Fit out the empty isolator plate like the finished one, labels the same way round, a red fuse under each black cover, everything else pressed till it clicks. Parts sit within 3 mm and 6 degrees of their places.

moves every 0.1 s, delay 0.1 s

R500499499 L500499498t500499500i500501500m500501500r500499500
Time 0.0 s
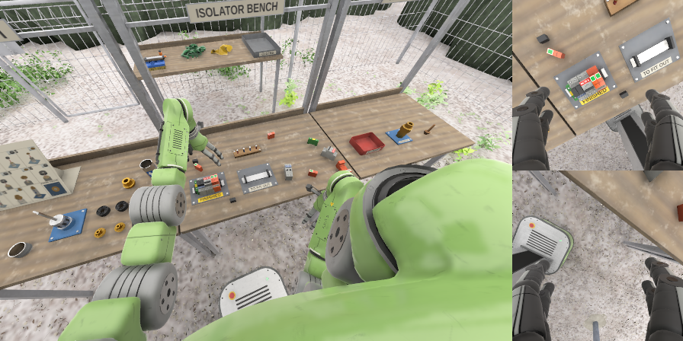C554 R560672326498599512562491578126t518426647i518574647m482574647r482426647e530636253 L440648378508600505597493477126t518574647i518426647m482426647r482574647e440594298 E478555

R501498500500498498500 L504498500503500501500t500494500i500506500m500506500r500494500
R502496501500495495500 L510497503506499503500t500488500i500512500m500512500r500488500
R503494505500490491500 L519495509512498505500t500489500i500512500m500512500r500488500
R505490511501484487500 L528492514519497507500t500491500i500511500m500511500r500489500
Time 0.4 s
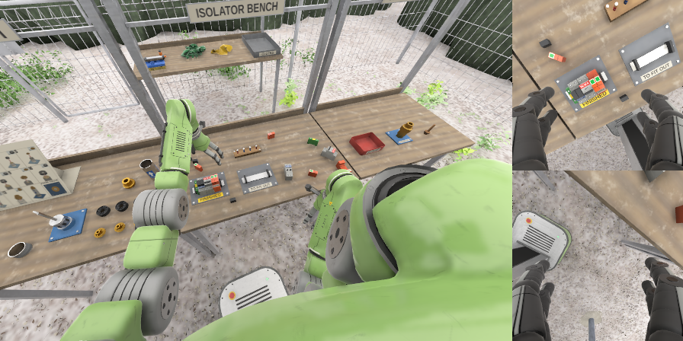C554 R560671327502599512557489581126t518426647i518574647m482574647r482426647e531636253 L442648379505599511597497478114t518565647i518435647m482435647r482565647e441596296 E478555

R507486517501479482500 L536489515525494509500t500494500i500504500m500504500r500496500
R507482521500476479500 L540486513529490509500i500501500m500501500r500499500
R506479524499474476500 L536487507531487508500t500492502i500522501m500522501r500478501
R504477525499473475500 L529490502530486506500t500504500i500502500m500502500r500498500
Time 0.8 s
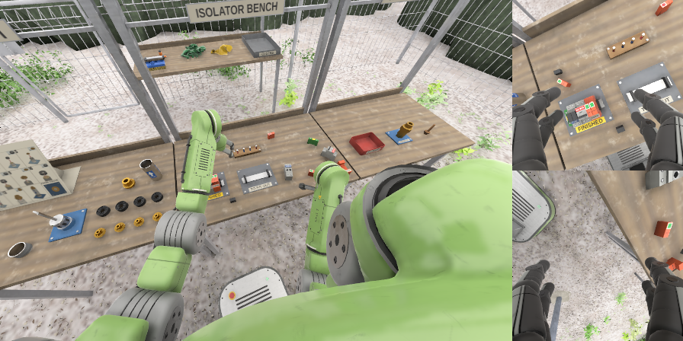C554 R564664336528595516520478595126t518426647i518574647m482574647r482426647e535635256 L458642387488586549598517494096t518556647i518444647m482444647r482556647e453611283 E478555

R502476525499473474500 L521493497529487505500t500500499
R501476524499474474500 L515494495529488505500
R501476524498475474500 L514494492530491504500
R502477523497477473500 L515492491531496504500
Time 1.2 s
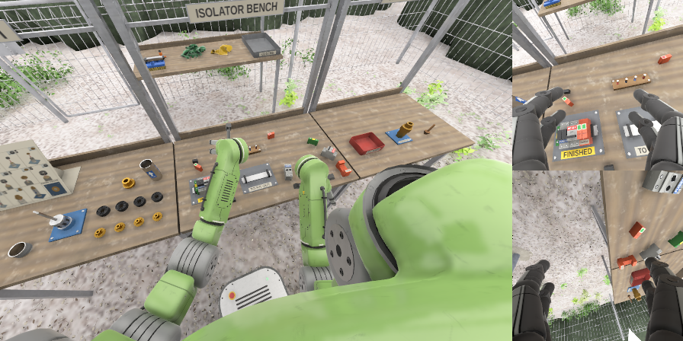C554 R566655346550582527480480596126t518426647i518574647m482574647r482426647e536635258 L465639387475563574597520516096t518557647i518444647m482444647r482556647e457621272 E478555

R502478523496478472500 L519491490531502504500
R502479522496478471500 L524491490530507504500
R502480522495479471500 L528491490528513504500
R501481521494479470500 L532492491524518505500
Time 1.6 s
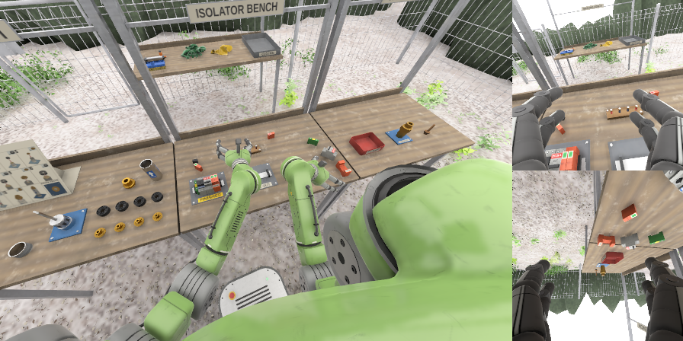C554 R568646357568561541446502584126t518426647i518574647m482574647r482426647e538635260 L474634383477525594597516520097t518556646i518444647m482444647r482556647e456632258 E478555

R500483521493480470500 L533493493520521506500
R499484522494481469500 L531494494517523506500
R499485522494482469500 L527493494515523506500
R498486521493482469500 L522491495513523506500
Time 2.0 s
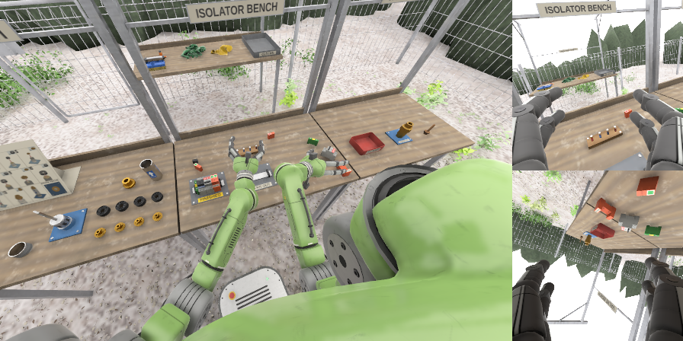C554 R568638367575534557434537565126t518426647i518574647m482574647r482426647e538636259 L488630381505498600598520495097t518556646i518443647m482443647r482556647e453638249 E478555

R497487521493483469500 L517489495512522506500
R497488521493483468500 L512487495512521506500
R496489521493483468500 L509487494512520506500
R496490520493483468500 L507489493510521505500
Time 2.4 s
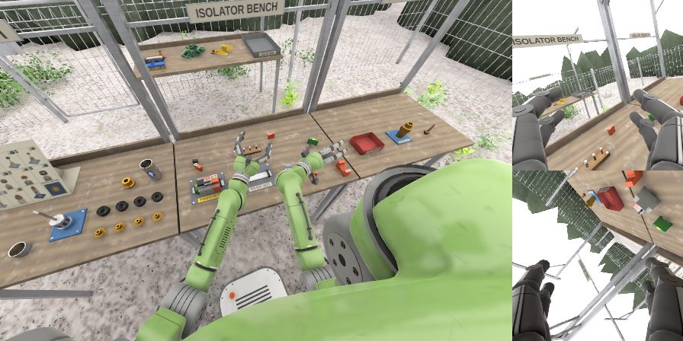C554 R567632377569509572446572543126t518426647i518574647m482574647r482426647e538637257 L497624379536483592590531471097t518556646i518443647m482443647r482557647e450638248 E478555

R496491520493483468500 L511496491505522506500
R496492519493484469500 L517506489498524507500
R496492518493484469500 L523515488491524508500
R496492516493484469500 L527522487486522508500
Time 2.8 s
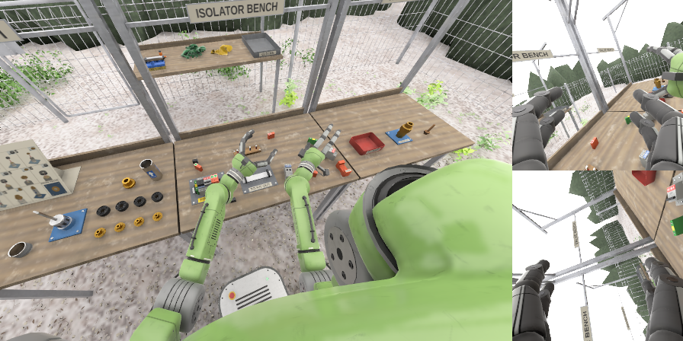C554 R564628387550491586476594524126t518426647i518574647m482574647r482426647e537638256 L504624374564484575574539445097t518556646i518443647m482443647r482557647e448634251 E478555

R497492515494485469500 L530524486482520509500
R497493514494485470500 L531522485480518511500
R497494514493485470500 L530518485478516512500
R497494513493486470500 L528515484477514513500
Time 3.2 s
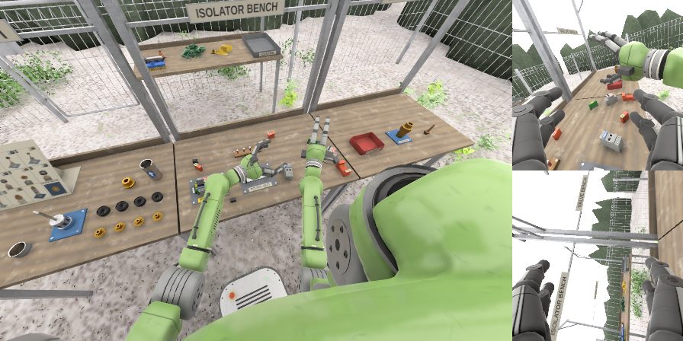C554 R562625394524484596516598512126t518426647i518574647m482574647r482426647e535638257 L517635368583511555550530419097t518556646i518443647m482443647r482557647e449627257 E478555

R497494512493486470500 L525509484477511515500
R497496511492485469500 L522504484477509516500
R496498511491484469500 L517498485480506516500
R495500511490483469500 L512495487483503515500
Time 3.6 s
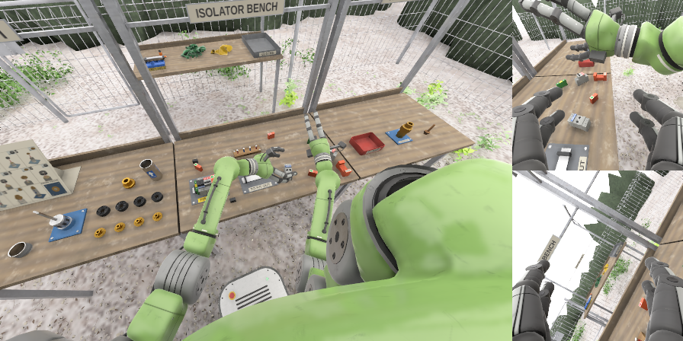C554 R560624400498491600555583509126t518426647i518574647m482574647r482426647e536637264 L527640361584543534533510406097t518556646i518443647m482443647r482557647e453618265 E478555

R494500511490483469500 L506494491488501512500
R493500510490483469500 L503494494492500509500
R492501510489482469500 L500496496496500505500
R492501509489482469500 L499498497498500502500
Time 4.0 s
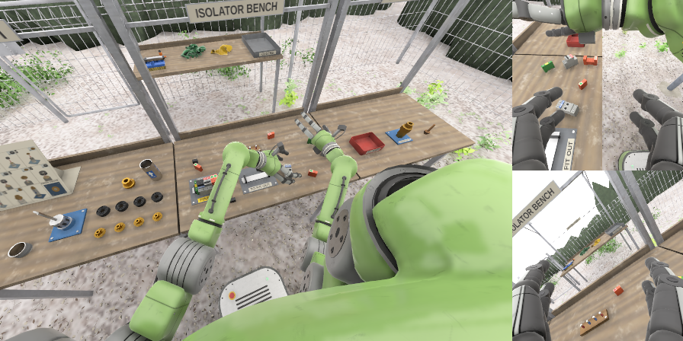C554 R556625405474512596583554516126t518426647i518574647m482574647r482426647e540635274 L529638358575561525531501405097t518556646i518443647m482443647r482557647e457610269 E478555

R494498508489482470500
R494496508488482470500
R496494506489484472500
R497493504491487476500
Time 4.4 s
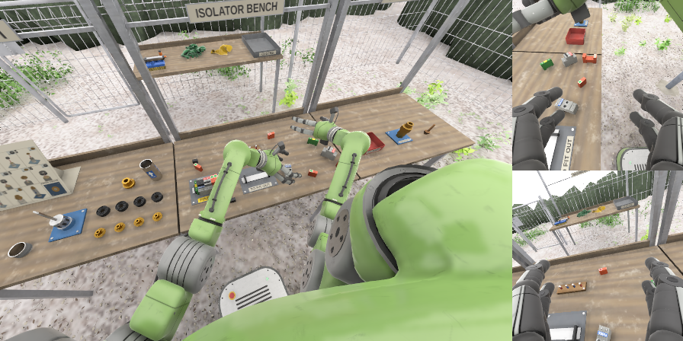C554 R554626409462540583593519533126t518426647i518574647m482574647r482426647e547629289 L529638358575562524531500405097t518556646i518443647m482443647r482557647e457609270 E478555

R498493501493490482500 L500499498
R500493500495493487500
R500496499497496493500
hold
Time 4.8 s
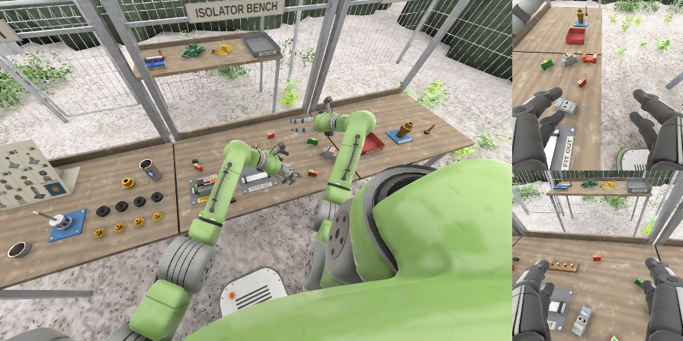C554 R554624409464556574590500544126t518426647i518574647m482574647r482426647e550623298 L529638357575562524531500405097t518556646i518443647m482443647r482557647e457609269 E478555

hold
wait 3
R499498498 L499498498
R498498497 L498498497
hold
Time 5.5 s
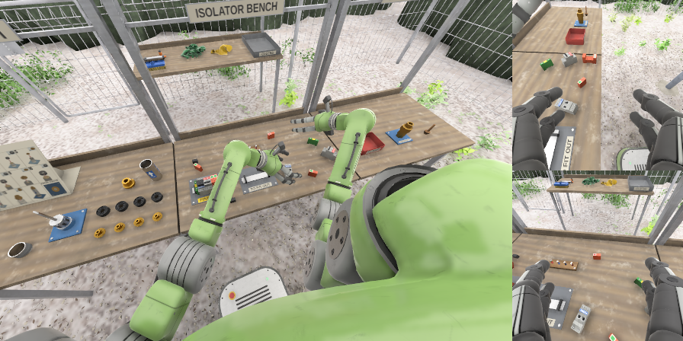C554 R554624410464557574590500544126t518426647i518574647m482574647r482426647e550622299 L529638357575562524531500405097t518556646i518443647m482443647r482557647e457609269 E478555

hold
hold
hold
R500501499e501505503 L500502499
R499506498e501511503 L500507499
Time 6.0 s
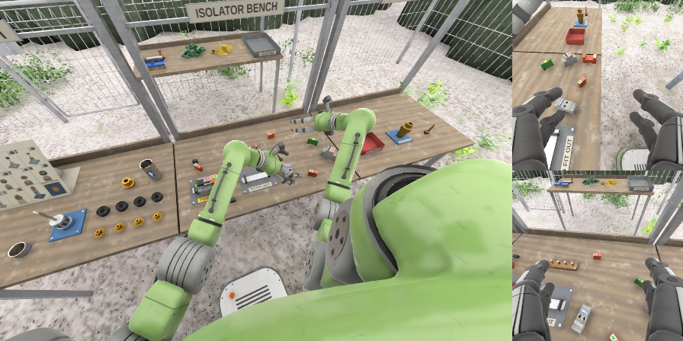C554 R554624409464557574590500544126t518426647i518574647m482574647r482426647e550622299 L529638357575561524531500405097t518556646i518443647m482443647r482557647e457610269 E478555

R499514498e500516501 L499514498e500514500
R499520499e500521501 L499519498e500519500
R499526499e500526501 L499526498e500525500
R499530498e500528500 L500530499e500528501
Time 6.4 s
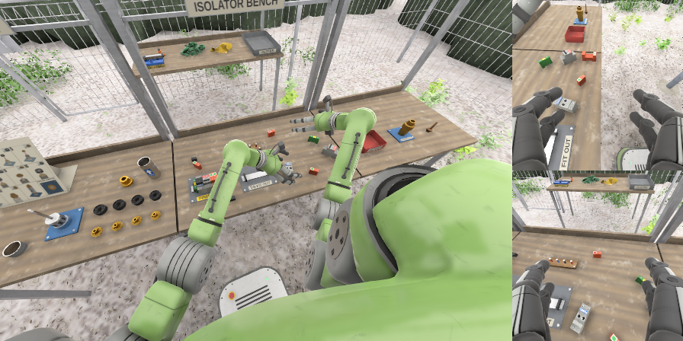C554 R553624409464557574590500544126t518426647i518574647m482574647r482426647e550622299 L529638357575562524531500405097t518556646i518443647m482443647r482557647e457609269 E478555

R500527498e499526499 L500528499e500526501
R500524498e500524500 L499525499e500524501
R499522499e500523501 L499522498e500523500
R499522498e500523501 L499521498e500523501
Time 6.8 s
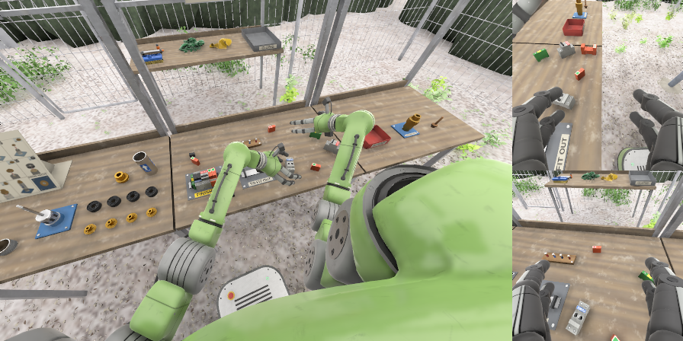C554 R554625409464557574590500544126t518426647i518574647m482574647r482426647e550623299 L529640357575562524531500405097t518556646i518443647m482443647r482557647e457610269 E478555

R499521498e500522501 L500521498e500523501
R500520499e500522501 L500521499e500522501
R500519499e500521502 L499519499e500521501
R499514499e501519503 L499514499e500519501
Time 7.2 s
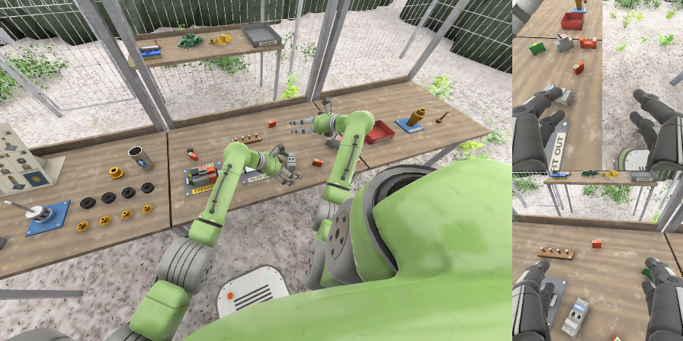C554 R554626409464557574590500544126t518426647i518574647m482574647r482426647e550623299 L529640357575561524531500405097t518556646i518443647m482443647r482557647e457610269 E478555

R499506498e501512503 L499507499e500511501
R499500498500500499500
hold
hold
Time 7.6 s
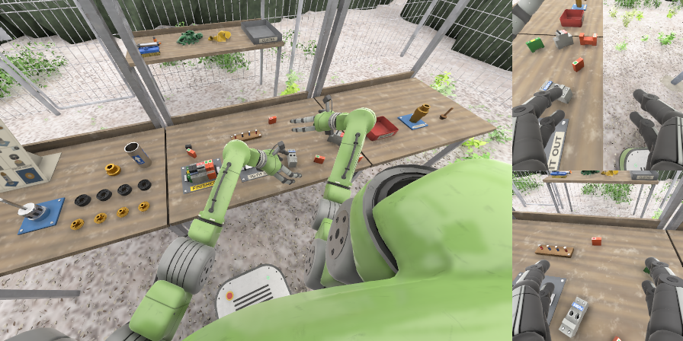C555 R553624409464557574590500544126t518426647i518574647m482574647r482426647e550623299 L529638357575561524531500405097t518556646i518443647m482443647r482557647e457609269 E478555

hold
hold
B500497500
B501491499
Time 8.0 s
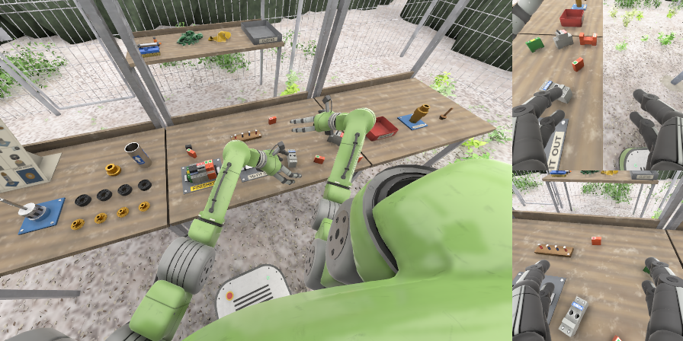C554 R554624409464558573590500544126t518426647i518574647m482574647r482426647e550623299 L529638357575561524531500405097t518556646i518443647m482443647r482557647e457610269 E478555

B503483498
B505475497
B506466497
B506459496
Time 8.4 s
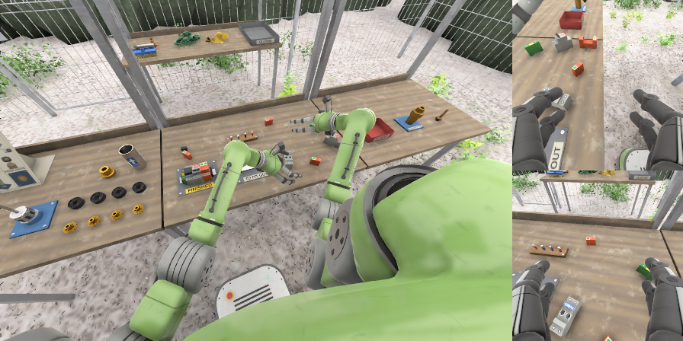C554 R554623410464557574590499544126t518426647i518574647m482574647r482426647e550623300 L529638358575561524531500405097t518556646i518443647m482443647r482557647e457610269 E478555

B507453495
R502500499 B508449494
B509444494
B509441494
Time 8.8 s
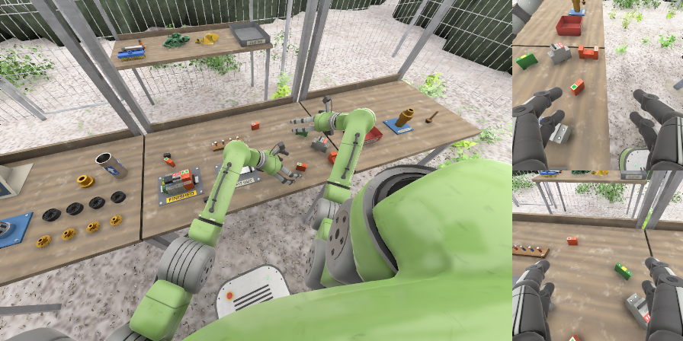C554 R554624409464558573590500544126t518426647i518574647m482574647r482426647e548623298 L529638357575561524531500405097t518556646i518443647m482443647r482557647e455610268 E478555

B510439494
B510439494
B510439494
L499499498 B509441494
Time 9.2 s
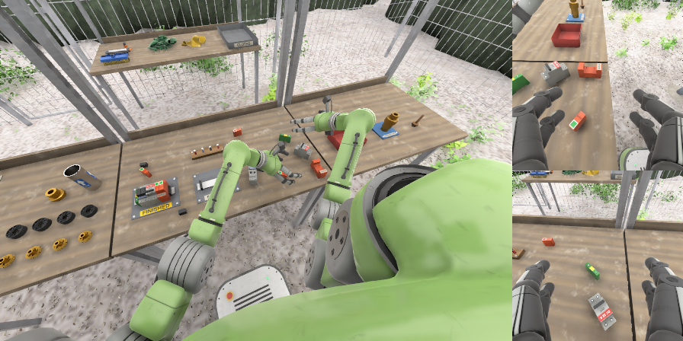C555 R554624409464558573590500544126t518426647i518574647m482574647r482426647e550623299 L529638357575562524531500405097t518556646i518443647m482443647r482557647e457610269 E478555

B509443494
B508447495
B508453495
B507459496
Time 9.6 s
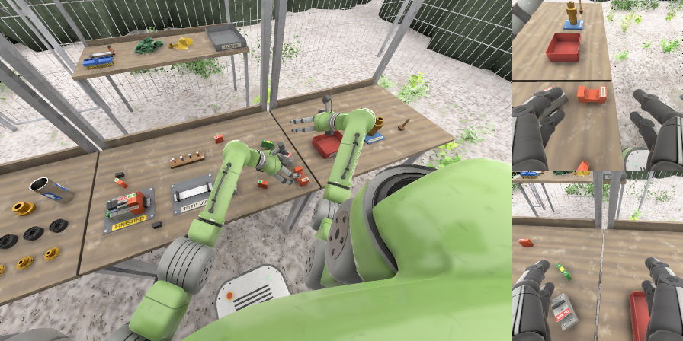C555 R553624409464558573590500544126t518426647i518574647m482574647r482426647e549623299 L528638357575562524531500405097t518556646i518443647m482443647r482557647e456610269 E478555

B506465496
B504473497
B503481498
B502489499
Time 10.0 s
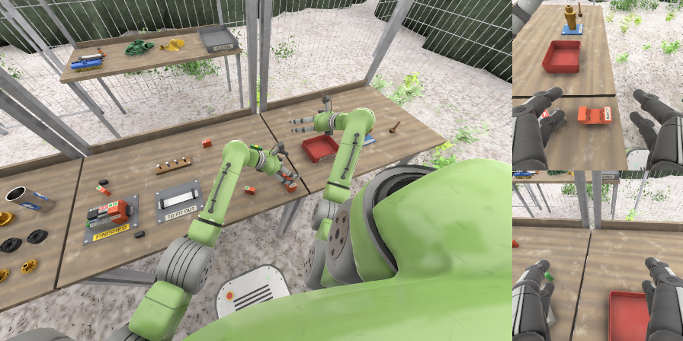C555 R553624409464558573590500544126t518426647i518574647m482574647r482426647e548623298 L528638357575562524531500405097t518556646i518443647m482443647r482557647e455610268 E478555

hold
hold
hold
hold
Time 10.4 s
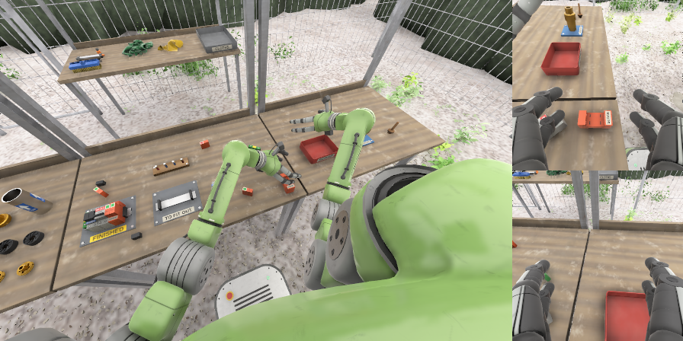C554 R553624409464558573590500544126t518426647i518574647m482574647r482426647e550623300 L528638357575561524531500405097t518556646i518443647m482443647r482557647e457610269 E478555

hold
hold
hold
hold
